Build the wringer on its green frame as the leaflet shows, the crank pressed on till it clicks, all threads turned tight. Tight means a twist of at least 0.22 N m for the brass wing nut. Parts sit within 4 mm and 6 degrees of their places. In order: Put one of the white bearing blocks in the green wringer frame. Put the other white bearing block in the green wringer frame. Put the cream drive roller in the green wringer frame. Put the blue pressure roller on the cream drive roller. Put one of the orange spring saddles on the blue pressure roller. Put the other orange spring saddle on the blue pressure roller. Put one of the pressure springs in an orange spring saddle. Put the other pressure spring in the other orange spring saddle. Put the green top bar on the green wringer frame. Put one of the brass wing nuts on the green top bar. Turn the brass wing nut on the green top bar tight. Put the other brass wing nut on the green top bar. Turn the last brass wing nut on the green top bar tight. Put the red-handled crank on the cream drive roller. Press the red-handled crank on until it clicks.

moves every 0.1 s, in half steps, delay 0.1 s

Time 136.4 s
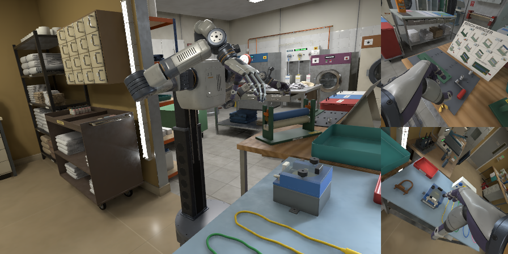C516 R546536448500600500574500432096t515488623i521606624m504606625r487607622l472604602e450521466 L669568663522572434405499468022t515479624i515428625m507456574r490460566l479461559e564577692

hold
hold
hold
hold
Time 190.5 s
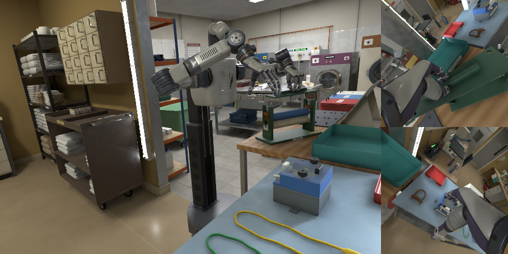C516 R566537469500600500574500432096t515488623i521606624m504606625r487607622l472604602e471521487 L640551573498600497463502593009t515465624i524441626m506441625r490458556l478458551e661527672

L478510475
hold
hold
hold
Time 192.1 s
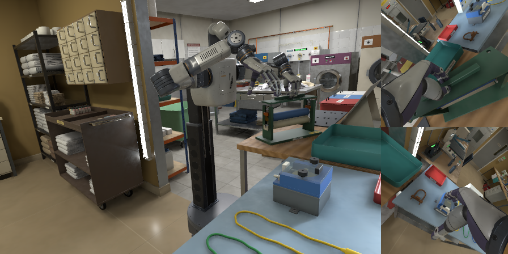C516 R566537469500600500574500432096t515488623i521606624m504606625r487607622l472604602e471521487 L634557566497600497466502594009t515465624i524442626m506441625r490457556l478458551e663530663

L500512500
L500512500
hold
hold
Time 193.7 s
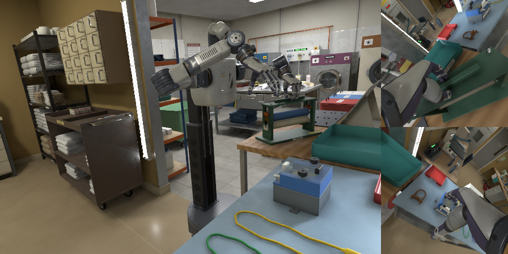C516 R566537469500600500574500432096t515488623i521606624m504606625r487607622l472604602e471521487 L634560566497600497466502594030t515476624i524431626m506431625r490459562l479460556e662532664

L500450500
L500438500r500500502
L498454499r500500502l500500501
L498482499
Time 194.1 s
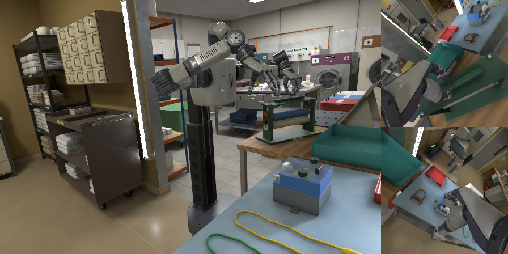C516 R566537469500600500574500432096t515488623i521606624m504606625r487607622l472604602e471521487 L634552566497600497466502594028t515475624i524431626m506432625r490459564l478460558e663528662

Ll501501501
hold
hold
L500500500t500501500i500498500m500501500
Lt500509502i499489502m500507496
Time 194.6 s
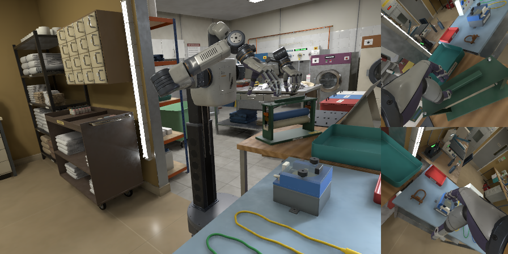C516 R566537469500600500574500432096t515488623i521606624m504606625r487607622l472604602e471521487 L634549566497600497466502594028t515475624i524431626m506432625r490460566l479461560e663527662

Lt500522502i496476501m499521477
Lt500531499i495469498m500523461
Lt500528497i494475496m500513460
Li495486497m501504473
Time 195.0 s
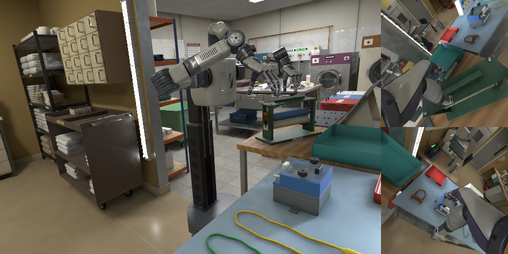C516 R566537469500600500574500432096t515488623i521606624m504606625r487607622l472604602e471521487 L634549566497600497466502594056t515500625i519403626m505455593r490460566l479461560e663527662

Lm501500489
Lm500501495
hold
L513498520501506502500t500489501i499511501m500500499
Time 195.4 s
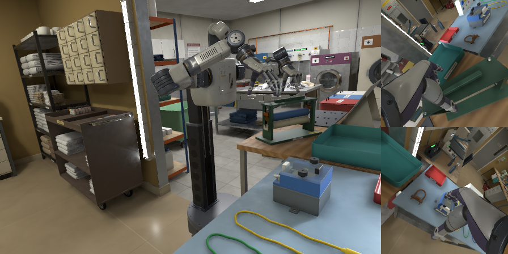C516 R566537469500600500574500432096t515488623i521606624m504606625r487607622l472604602e471521487 L634549566497600497466502594071t515512623i515396624m506456575r490460566l479461560e663527662

L535498553504516509500i499512501e484496581
L554496583506522516500t500486501i500513501e472494610
L559496593507524519500t500488500i500511500e465494611
L559496593510526517500t500487500i500511500
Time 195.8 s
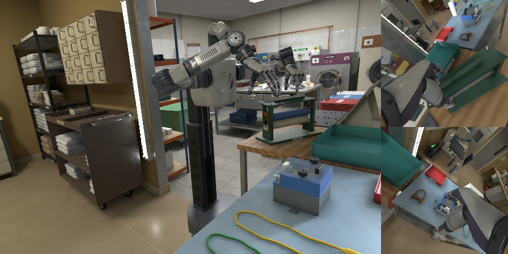C516 R566537469500600500574500432096t515488623i521606624m504606625r487607622l472604602e471521487 L641549578490599501477497597051t515499624i515410626m506456574r490460566l479461560e660526675

L560498589510526515500t500488500i500510500
L560496589512526516500t500489500i500511500
L559496589512526516500t500490500i500512500
L557500588513524514500t500491500i500513500
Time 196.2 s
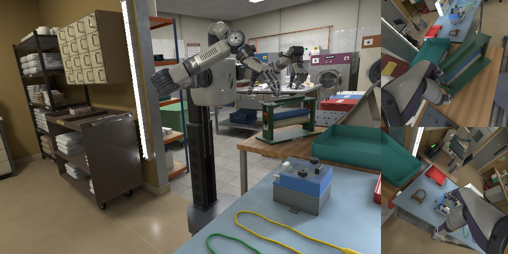C516 R566537469500600500574500432096t515488623i521606624m504606625r487607622l472604602e471521487 L652548596479597510495488599029t515484625i515424626m506456574r490460566l479461560e653525691

L557508588513524514500t500491500i500507500
L554522583515524512500t500491500i500507500
L549538578515524512500t501488497i502515496m500500499r500500499l500500499
L545556570516524511500t500497500i500503500m500501500r500500501l500500501
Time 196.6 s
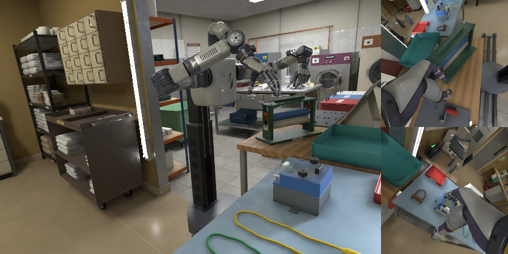C516 R566537470500600500574500432096t515488623i521606624m504606625r487607622l472604602e471521487 L663550615473594523513480597012t515473625i515435626m506456574r490460566l479461559e650525697

L544568566516524511500t501487496i502513495m500500499r500500499l500500499
L543574564516524511500t502475490i504523489m500500497r500500497l500500498
L543576564516522509500t500503501i499494501m500500501r500500501l501500500
L540576565517522507500m500500501r500500502l500500501
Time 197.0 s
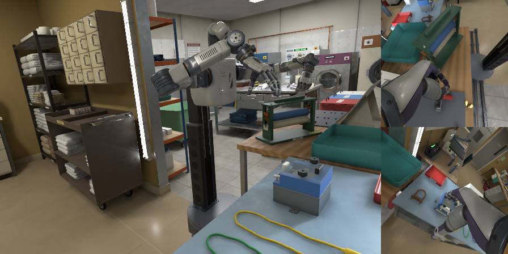C516 R566537469500600500574500432096t515488623i521606624m504606625r487607622l472604602e471521487 L672564629470588537531472591000t516460621i518450621m506456572r490460564l479461558e649527697

L540576565517522507500m500500502r500500502
L541576563517522507500
L541576563519522505500e512514478
L541576563520522503500
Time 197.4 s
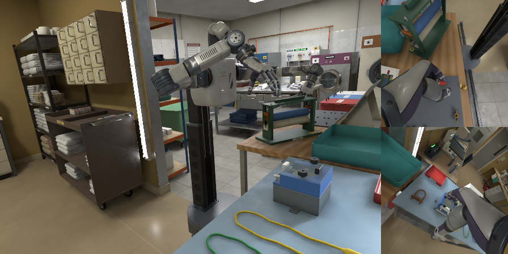C516 R566537469500600500574500432096t515488623i521606624m504606625r487607622l472604602e471521487 L680579643472582551545464582009t515470624i515437625m506456574r490460566l478461560e651531695

L541574563518520503500
L539576563516520502500
L538576566518520503500
L529560552515518500500
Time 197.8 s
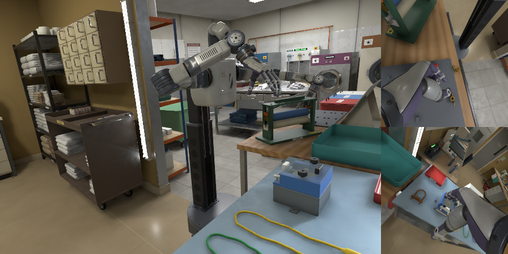C516 R566537469500600500574500432096t515488623i521606624m504606625r487607622l472604602e471521487 L688594656478574564557456570009t515471624i515436625m506456574r490460566l478461560e653534690

L516530525
L505506505
L500498500500500500500
hold
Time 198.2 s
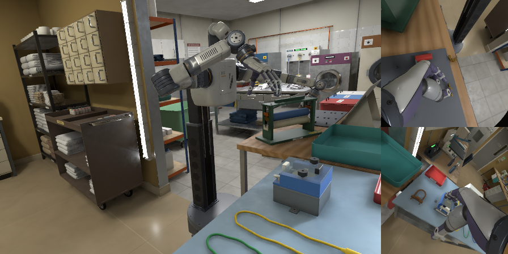C516 R566537469500600500574500432096t515488623i521606624m504606625r487607622l472604602e471521487 L691600662482570569561453564009t515471624i515436625m506456574r490460566l478461560e654537687

hold
hold
hold
L484500498488510499500t500501500i500499500
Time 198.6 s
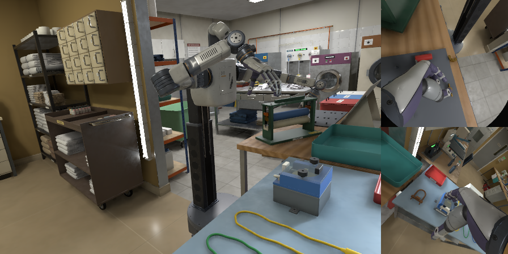C516 R566537469500600500574500432096t515488623i521606624m504606625r487607622l472604602e471521487 L691600662482570569561453564009t515471624i515436625m506456574r490460566l478461560e654537687

L468502497476522497500
L459502499469526498500
L461502500469526500500
L461502500467526499500
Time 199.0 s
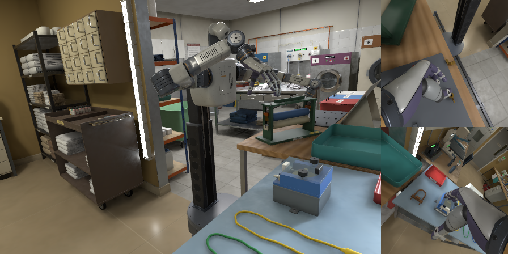C516 R566537470500600500574500432096t515488623i521606624m504606625r487607622l472604602e471521487 L686601661492581559569462561010t515471624i515436625m506456574r490460566l478461560e651535694

L461502498466524501500
L463502498468522502500
L463502500468522504500
L463502500468522504500
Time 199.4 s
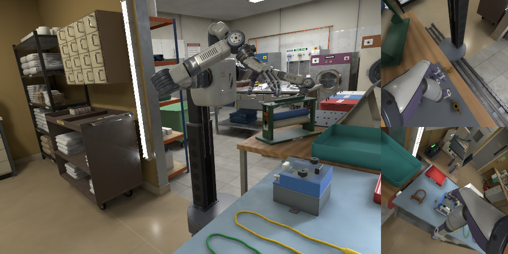C516 R566537469500600500574500432096t515488623i521606624m504606625r487607622l472604602e471521487 L678602659501592540580475555010t515471624i515436625m506456574r490460566l478461560e645529703

L463504500466520503500
L463504500467520506500
L465504501467518506500
L465504499467518506500
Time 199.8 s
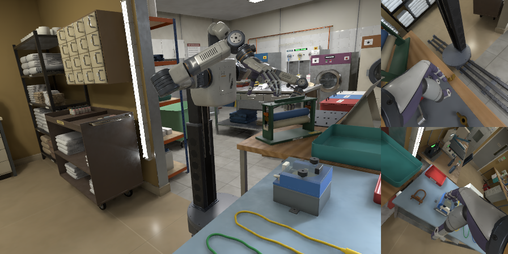C516 R566537469500600500574500432096t515488623i521606624m504606625r487607622l472604602e471521487 L671602659503598518588489547010t515471624i515436625m506456574r490460566l478461560e640524709

L466504501469516506500
L479502500480510505500
hold
hold
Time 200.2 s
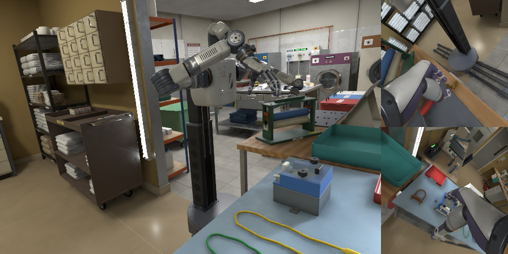C516 R566537470500600500574500432096t515488623i521606624m504606625r487607622l472604602e471521487 L665603658501600500592499540010t515471624i515436625m506456574r490460566l478461560e636520712

hold
L500520500
L498538499501500502500
L498544499
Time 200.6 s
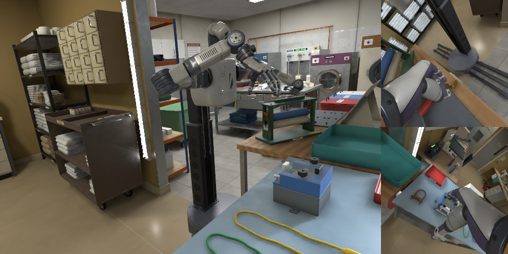C516 R566537469500600500574500432096t515488623i521606624m504606625r487607622l472604602e471521487 L665605658500600500592500540010t515471624i515436625m506456574r490460566l478461560e636521712

L500534500
L501528502
L500522500
L498514499
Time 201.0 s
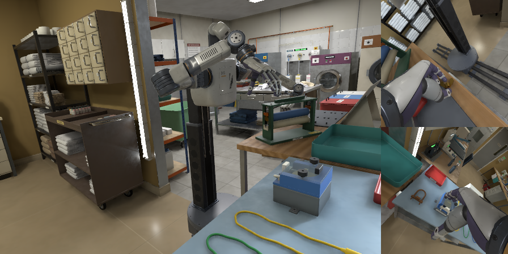C516 R566537469500600500574500432096t515488623i521606624m504606625r487607622l472604602e471521487 L665613658499600501592501540010t515471624i515436625m506456574r490460566l478461560e639523710

L500504500
hold
hold
Lt500495500i500504500
hold
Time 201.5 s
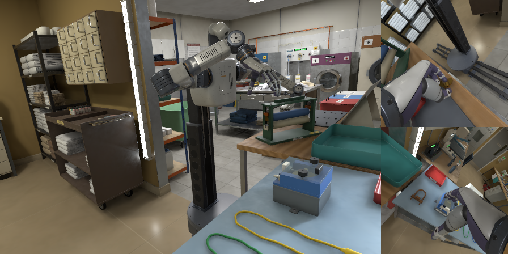C516 R566537469500600500574500432096t515488623i521606624m504606625r487607622l472604602e471521487 L665614658499600501592500540010t515471624i515436625m506456574r490460566l478461560e639524710

Li500504500
Lt499496500i500504500
Lt499496500i500504500
Lt500496500i501504500
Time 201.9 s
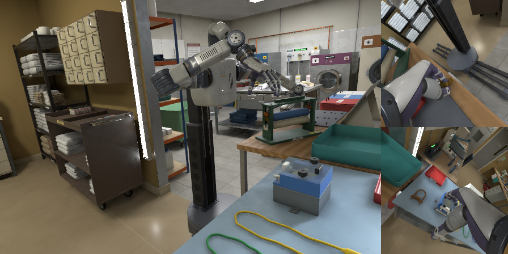C516 R566537469500600500574500432096t515488623i521606624m504606625r487607622l472604602e471521487 L665613658499600501592500540002t515465624i516441625m506456574r490460566l478461560e639524710

Lt500496500i500505500
Lt500497499i500503499
Lt501493497i501506497m500500497r500500498l501500498
Li501506497r500500497
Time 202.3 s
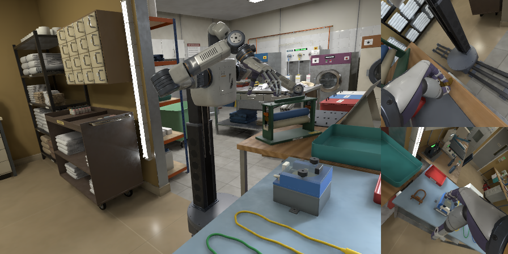C516 R566537469500600500574500432096t515488623i521606624m504606625r487607622l472604602e471521487 L665613658499600501592500540000t515464625i516443626m506456574r490460566l478461559e639524710

L500498500t501492498i501508498m500500497r500500497l501500497
L500490500m500500497r500500497
L501484498m500500497r500500497l501500497
L502482499m500500497r500500497
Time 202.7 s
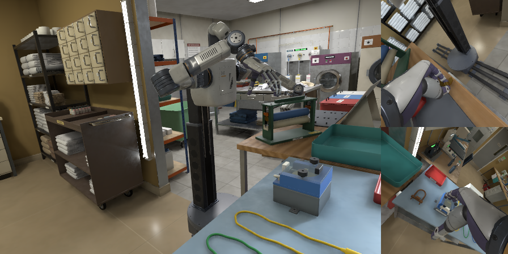C516 R566537469500600500574500432096t515488623i521606624m504606625r487607622l472604602e471521487 L665612658499600501592500540000t515463624i516444626m506456570r490460562l479461556e639524710

L507478498m500500497r500500497l500500498
L514474494t501492497m500500497r500499497l500500498
L524470490m500500497
L526470488
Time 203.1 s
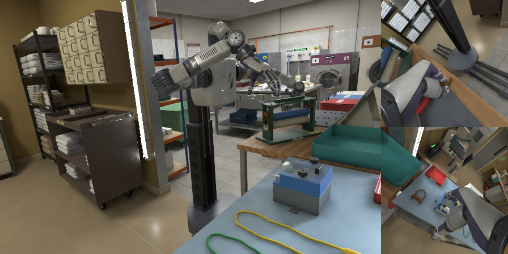C516 R566537469500600500574500432096t515488623i521606624m504606625r487607622l472604602e471521487 L667608657499600500592500540000t515463624i516444626m507456566r490460559l479461553e638523710

L523476492m500499497r499499498l500499499
L511488497
hold
Lt501493498r500498499l500499499
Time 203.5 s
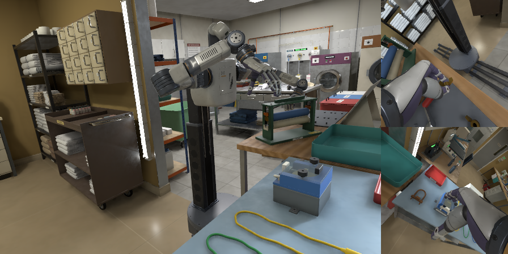C516 R566537469500600500574500432096t515488623i521606624m504606625r487607622l472604602e471521487 L671604656499600500592500540000t515462624i516444626m507455563r490459557l478460552e639524709

L500500500
L502500499500498500500
L515500498500486500500
L530502496500470500500
L539502494501462502500
L541502495501462502500
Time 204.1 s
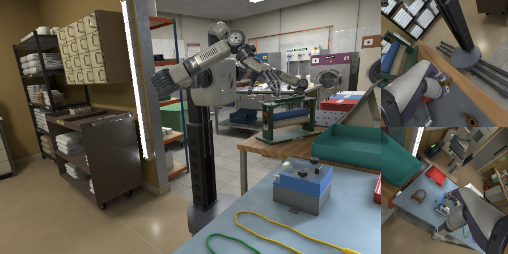C516 R566537469500600500574500432096t515488623i521606624m504606625r487607622l472604602e471521487 L674604655499600500587500548000t515462624i516444626m507455563r490457556l478459551e640524709

L541502495501462502500
L540502497502462501500
L540502497502460501500
L539502494502462501500
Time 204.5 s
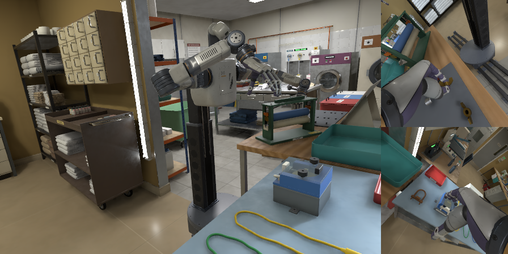C516 R566537469500600500574500432096t515488623i521606624m504606625r487607622l472604602e471521487 L682604654497600501571501570000t515462624i516444626m507455563r490457556l478459551e641526708

L541502495499462502500
L541502495499462502500
L540502497501462502500
L539502494502462501500t500494498i501507497
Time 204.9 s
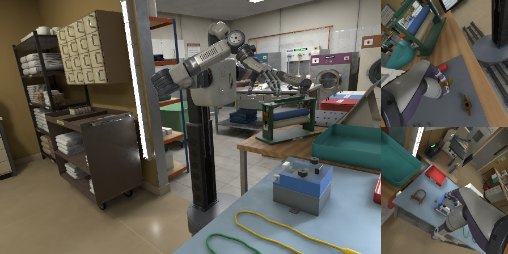C516 R566537469500600500574500432096t515488623i521606624m504606625r487607622l472604602e471521487 L690605653495600501550502587000t515463624i516444626m507455563r490457556l478459551e642527707

L539502494500462500500t500497499i501504498m500500501r500501501l501500501
L539502494500462500500m500501503r500501502l501500502
L538504496499462502500r500501503
L538506496499464502500m500501503l500501502
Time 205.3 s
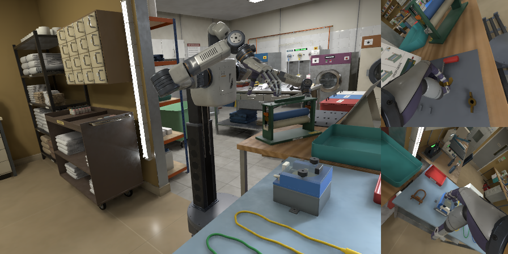C516 R566537469500600500574500432096t515488623i521606624m504606625r487607622l472604602e471521487 L698605652494600500525502597000t515463624i516444625m507455564r490458557l479459552e642528706

L536508496499464502500
L532510496500468500500
L523518498501476498500
L513524497501486498500
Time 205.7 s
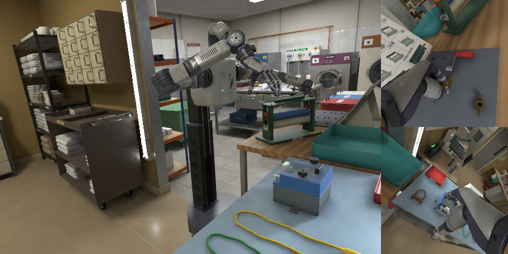C516 R566537469500600500574500432096t515488623i521606624m504606625r487607622l472604602e471521487 L705607652492600498500502600000t515463624i516444625m507456567r490458559l478460554e643529705

L505526497
L502520501
L500512500
L500504500
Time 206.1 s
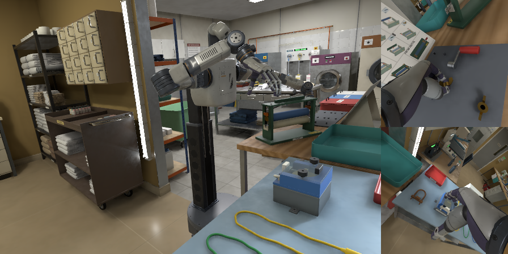C516 R566537469500600500574500432096t515488623i521606624m504606625r487607622l472604602e471521487 L707611651493600498494502600000t515463624i516444625m507456567r490458559l478460554e644531704

hold
hold
Lt500498500i500502500
Lt500501500i500501500
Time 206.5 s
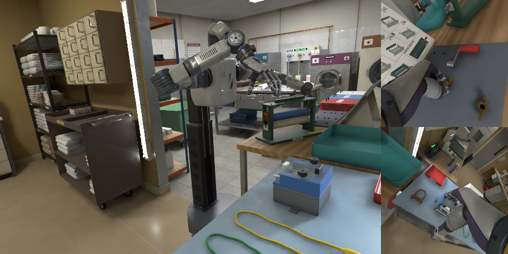C516 R566537469500600500574500432096t515488623i521606624m504606625r487607622l472604602e471521487 L707612651493600498494502600000t515463624i516444625m507456567r490458559l478460554e644531704

Lt500502500i500498500
Lt500504500i500496500
Lt500504500i499495500
Lt500504500i499495500m500500501r500500501l500500501
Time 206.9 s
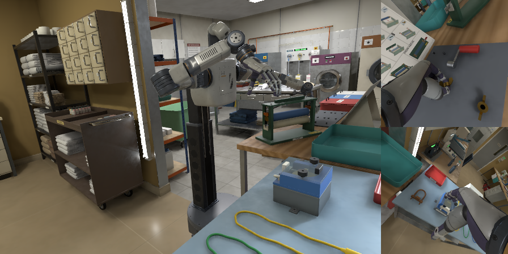C516 R566537469500600500574500432096t515488623i521606624m504606625r487607622l472604602e471521487 L707612651493600498494502600001t515466624i516442625m507456567r490458559l478460554e644531704

Lm500500502r500500502l500500502
Ll500500503
Li500498500m500500502r500500502
Lt500501500m500500502r500500502
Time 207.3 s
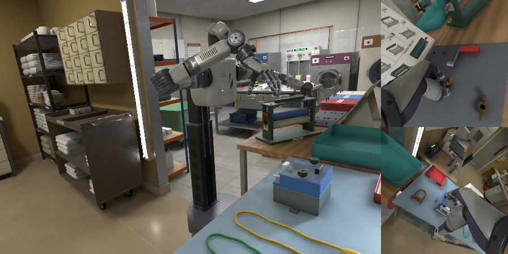C516 R566537469500600500574500432096t515488623i521606624m504606625r487607622l472604602e471521487 L707612651493600498494502600007t515469624i516438625m507456569r490458561l478460556e644531704

L500494500m500500502r500500502l501500502
L500484500m500500502r500500502
L500472500500498500500m499500502r500500502
L500466500501494498500m499500502l500501501
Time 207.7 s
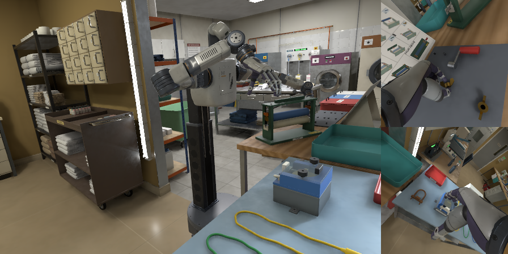C516 R566537469500600500574500432096t515488623i521606624m504606625r487607622l472604602e471521487 L707610651493600498494502600009t515470624i516436625m507456572r490458564l479460559e644531704

L500468500499488496500m500500502r500501501
L501474498498478493500r500501501
L501484496499472489500i499500500m500500501
L501488498499466487500
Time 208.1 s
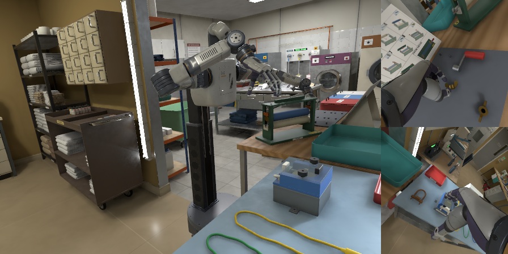C516 R566537469500600500574500432096t515488623i521606624m504606625r487607622l472604602e471521487 L708604651497600496483503598009t515470624i516436625m506456574r490459565l478461559e641526708

L499492498499466487500
L499492496499464487500e475474524
L499494496500464485500e478480521
L501492496500464485500
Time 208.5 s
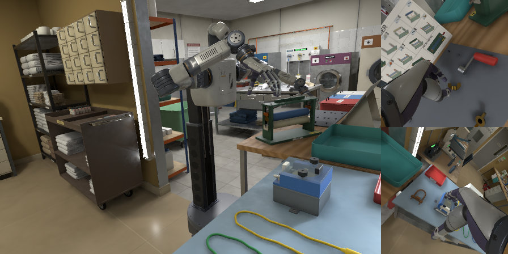C516 R566537469500600500574500432096t515488623i521606624m504606625r487607622l472604602e471521487 L708602650507600497460505591009t515470624i515436625m506457574r490459565l478461559e636520712

L501492496501466488500
L499494496503468490500
L500494494503472490500
L500494494503474490500
